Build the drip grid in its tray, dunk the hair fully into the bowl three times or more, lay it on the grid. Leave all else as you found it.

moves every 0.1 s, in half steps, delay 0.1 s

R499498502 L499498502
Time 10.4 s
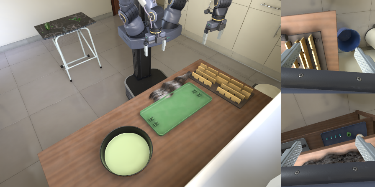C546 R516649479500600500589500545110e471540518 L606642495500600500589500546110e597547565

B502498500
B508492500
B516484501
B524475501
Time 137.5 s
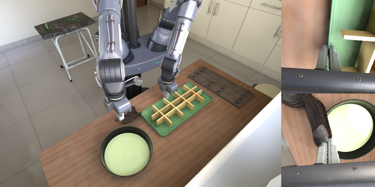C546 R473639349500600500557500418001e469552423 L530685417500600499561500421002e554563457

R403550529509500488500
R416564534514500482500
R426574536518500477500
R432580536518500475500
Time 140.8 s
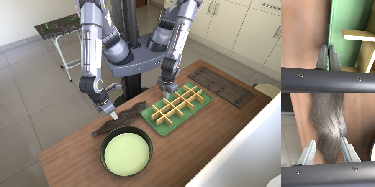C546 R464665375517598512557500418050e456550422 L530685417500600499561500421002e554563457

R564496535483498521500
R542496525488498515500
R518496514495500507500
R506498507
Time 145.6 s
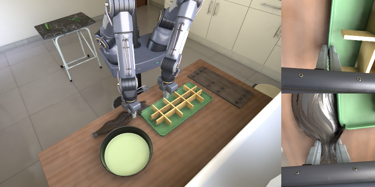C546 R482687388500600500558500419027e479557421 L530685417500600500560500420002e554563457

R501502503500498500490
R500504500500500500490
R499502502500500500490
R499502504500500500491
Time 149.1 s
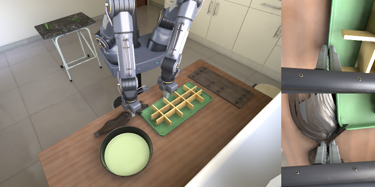C546 R483687388500600500559500419003e479557421 L530685417500600500560500420002e554563457

R495490519501538498500
R498490521503546499500
R503492520505548498500
R505494521505546498500
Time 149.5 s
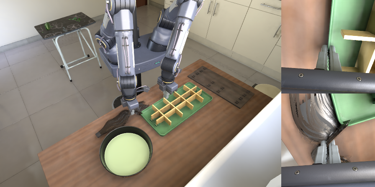C546 R482685391501600501537500407003e480555424 L530685417500600500560500420002e554563457

R507496520505546498500
R510496519505546498500
R511498517506546496500
R515498517508544497500
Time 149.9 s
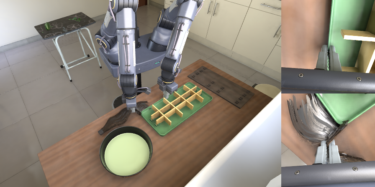C546 R484685394503600503504503400003e483555426 L530685417500600500560500420002e554563457

R518498515510544497500
R520496514510544497500
R518496514508542495500
R520498514508542495500
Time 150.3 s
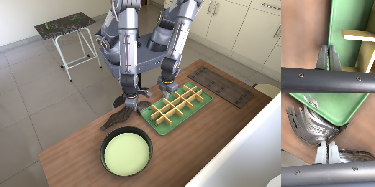C546 R487685397507599508472509404003e485556427 L530685417500600500560500420002e554563457

R523498513508542495500
R525496514511540494500
R527496513511536494500
R531498514513534494500
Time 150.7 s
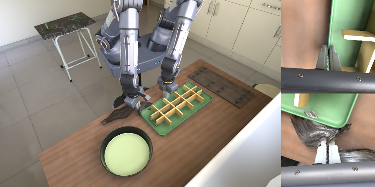C546 R491684399514598512443518420003e487556427 L530685417500600500560500420002e554563457

R535498514514532492500
R537496514514530491500e510508497
R540496518515524489500e507508494
R543498521516516487500
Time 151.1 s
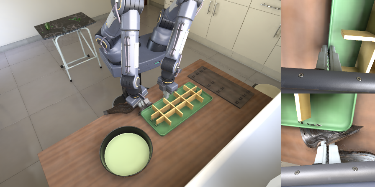C546 R496684401521596516429526435003e488557427 L530685417500600500560500420002e554563457

R541500520514510486500
R538498519509506488500
R527498515505502491500
hold
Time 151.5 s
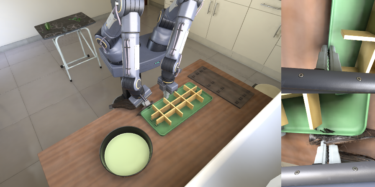C546 R503684403529593522425537445003e488559425 L530685417500600500560500420002e554563457

hold
hold
hold
hold
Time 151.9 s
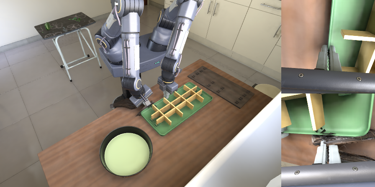C546 R504684404531592522425538445003e487559424 L530685417500600500560500420002e554563457

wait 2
R499500504497496503500
R489500502493496506500
R477500500491494512500
R469498497489494513500
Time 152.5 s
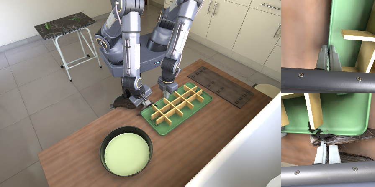C546 R502684403528594520425535444003e488558425 L530685417500600500560500420002e554563457

R466498493487494516500
R466498493487492516500
R465498491487490516500
R466498489486488514500
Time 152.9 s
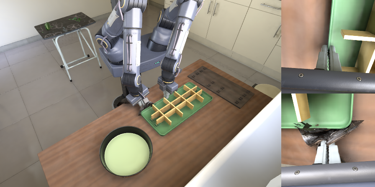C546 R495684402517598513424521438003e491557430 L530685417500600500560500420002e554563457

R466498489485486516500
R468498488485486516500
R470496488488488515500
R476496491491490512500
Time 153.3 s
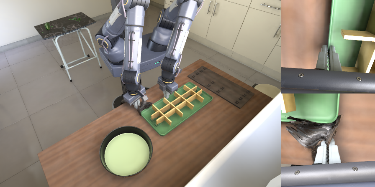C546 R488684399505600504429507430003e493556433 L530685417500600500560500420002e554563457

R484498496
R494498500497498501500
hold
hold
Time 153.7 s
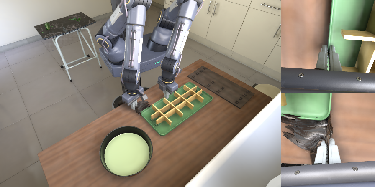C546 R485683398500600500432500427003e495556435 L530685417500600500560500420002e554563457

hold
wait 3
R495500496497488501500
R491500490496474500500
R488500487494462500500
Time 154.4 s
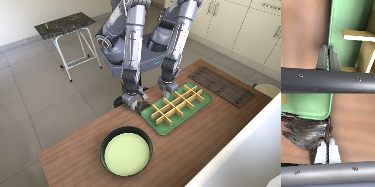C546 R485683397500600499436499423003e494556434 L530685417500600500560500420002e554563457

R487500484492454499500
R486500482491452496500
R486500482491450496500
R488500480490450498500
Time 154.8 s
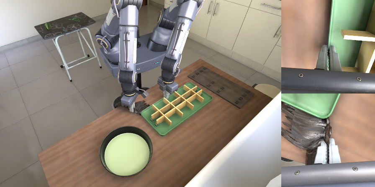C546 R482684393503600494464495407003e486554429 L530685417500600500560500420002e554563457

R490500481490452498500
R491500479489456500500
R492500476487458501500
R495502474487458501500
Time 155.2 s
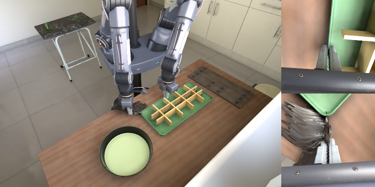C546 R480684389507599488498488401003e476553424 L530685417500600500560500420002e554563457

R495502474485458501500
R495500474486458499500
R495500474486460499500
R495500474486464499500
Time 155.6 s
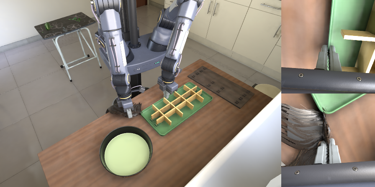C546 R480684384512598481528479406003e467553420 L530685417500600500560500420002e554563457

R492500476486470497500
R488500476488480498500
R485500477490486498500
R485500479492488499500
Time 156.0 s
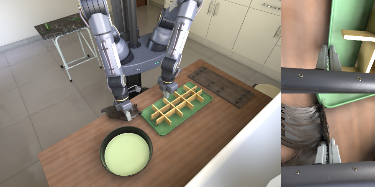C546 R478685379518595476547470417003e454555415 L530685417500600500560500420002e554563457

R483500476492490499500
R483502476492492499500
R482502476492492499500
R482500476491492501500
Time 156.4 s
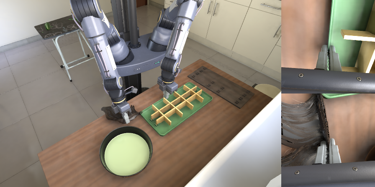C546 R476685375521594473552466422003e449556414 L530685417500600500560500420002e554563457

R483500476491494501500
R487500484494496500500
hold
hold
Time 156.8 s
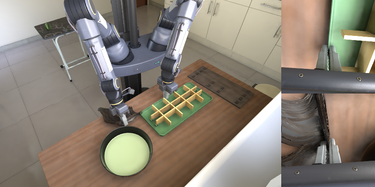C546 R474685372523593471556463426004e443558413 L530685417500600500560500420002e554563457

hold
R494500493
hold
R492500493
R487500490
R482500486
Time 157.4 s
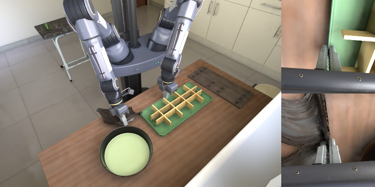C546 R474685372523593471556463426004e442558413 L530685417500600500560500420002e554563457

R478500485
R476500484
R476500484
R476500484
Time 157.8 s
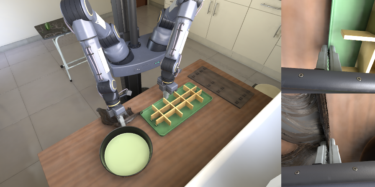C546 R471685370523593471556463426004e440558413 L530685417500600500560500420002e554563457

R476500484
R480500486
hold
hold
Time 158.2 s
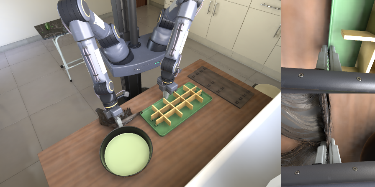C546 R469685368524593471557463426004e437559413 L530685417500600499560500420002e554563457

hold
hold
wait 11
R488500493
R483500489
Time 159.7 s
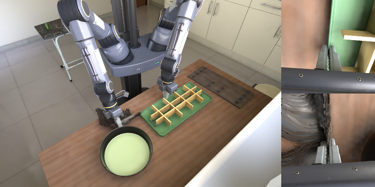C546 R468685368523593471556462426004e437559413 L530685417500600499560500420002e554563457

R480500486498502499500
R478500485496502499500
R476500484
R476500484496504500500
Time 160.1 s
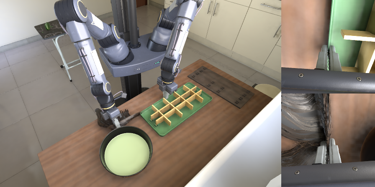C546 R466685366524592470556462427004e434560413 L530685417500600499560500420002e554563457

R476500484
R474500484
R476500484497502501500
R478500485496502500500
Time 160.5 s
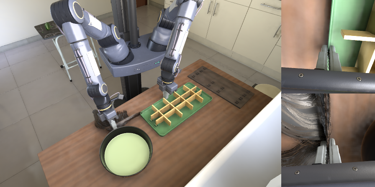C546 R462685364525592469556460427004e430561413 L530685417500600499560500420002e554563457

R483500489
hold
hold
hold
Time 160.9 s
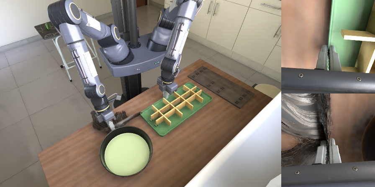C546 R460685363525591468556459428004e428562413 L530685417500600499560500420002e554563457

R484500492
R476500484
R469500480
R467500479
R466500478
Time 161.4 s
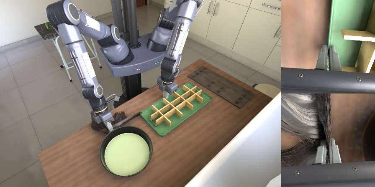C546 R458685361525591468556459428004e426562413 L530685417500600499560500420002e554563457

R467500479
R466500478
R466500478
R466500476
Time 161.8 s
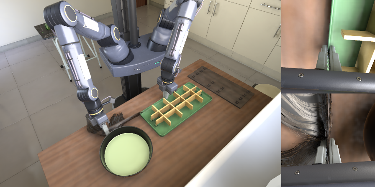C546 R453685358525591468556459428004e423564413 L530685417500600499560500420002e554563457

R471498480
R478498485
hold
hold
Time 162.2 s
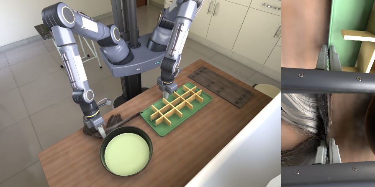C546 R449685355526591468556459428004e421565413 L529685417499600499560500420002e554563457

hold
R479500488
R470500482
R466498478
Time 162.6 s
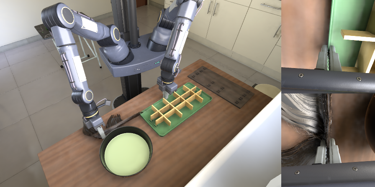C546 R448685354526591468556459428004e420565413 L529685417499600499560500420002e554563457

R464498476
R464500476
R464500476
R464498477
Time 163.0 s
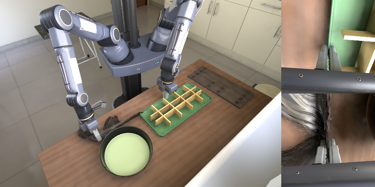C546 R444685351526591469556459428004e418567413 L529685416499600499560500420002e554563457

R466498478
R472498483
hold
hold
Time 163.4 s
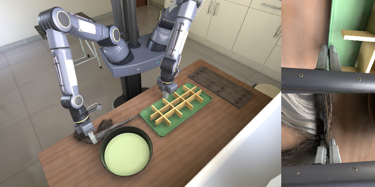C546 R439685348525591468556459428004e416568413 L529685416499600499560500420002e554563457

hold
hold
hold
hold
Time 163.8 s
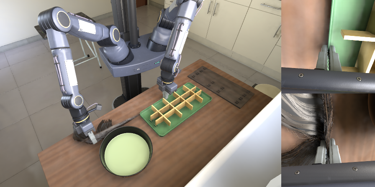C546 R439685348525591468556459428004e416568413 L529685416499600499560500420002e554563457

hold
hold
hold
hold
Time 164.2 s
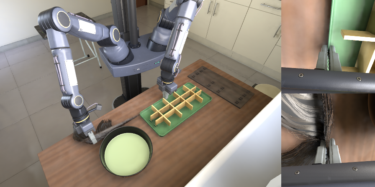C546 R439685348525591468556459428004e416568413 L529685416499600499560500420002e554563457

hold
hold
hold
hold
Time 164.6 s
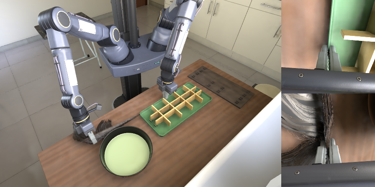C546 R439685348525591468556459428004e416568413 L529685416499600499560500420002e554563457

hold
hold
R483500489499504504500
R471500480497506507500
R464498476496506509500
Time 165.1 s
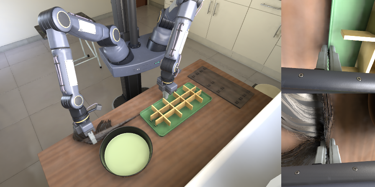C546 R439685347524591468556459427004e416568413 L529685416499600499560500420002e554563457

R461498474496506511500
R458498471496506511500
R458498471496506511500
R456498470495506513500
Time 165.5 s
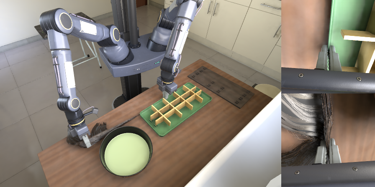C546 R432685343518592466556462427004e419569411 L529685416499600499560500420002e554563457

R456498470495506513500
R458496471494506510500
R457498473494508510500
R457498473495508513500
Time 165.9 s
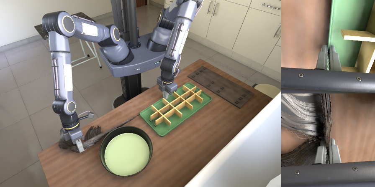C546 R424685337510592463557464426004e421570409 L529685416499600499560500420002e554563457

R464496476496506511500
R474496484
hold
hold
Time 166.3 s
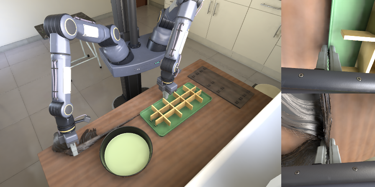C546 R420685333505592462557466425004e422571408 L529685416499600499560500420002e554563457

R489498496
R487498495
R479498488495504507500
R469498480494504510500
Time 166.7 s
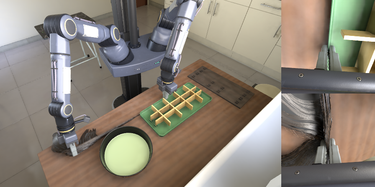C546 R419685333505592462557466425004e422571407 L529685416499600499560500420002e554563457

R461498474493506512500
R456496470493506512500
R456496470493506512500
R454496469492506514500
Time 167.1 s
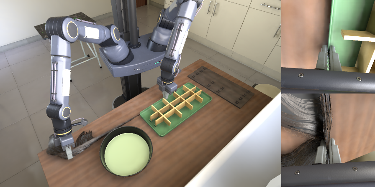C546 R414685329499591459557467425004e424573406 L529685416499600499560500420002e554563457

R454496469492506514500
R453494467492506514500
R453494467492506514500
R452494469492506514500
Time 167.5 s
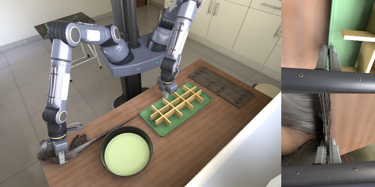C546 R407684324491590457558469424004e426576403 L529685416499600499560500420002e554563457

R452496469492506514500
R452494469492506514500
R456494470492506514490
R461494474493506512500
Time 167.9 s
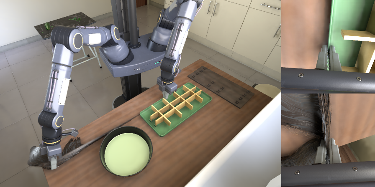C546 R399684318482587454558472424004e428581400 L529685416499600499560500420002e554563457

R472494483
R482494491
hold
hold
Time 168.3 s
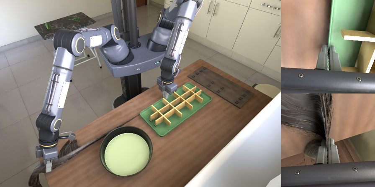C546 R396684316479586454558473423001e429583399 L529685416499600499560500420002e554563457

hold
hold
hold
hold
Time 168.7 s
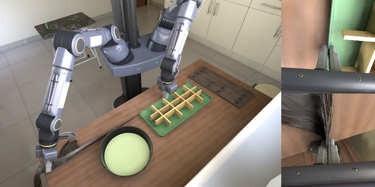C546 R396684316479586454558473423001e429583399 L529685416499600499560500420002e554563457

hold
hold
hold
hold
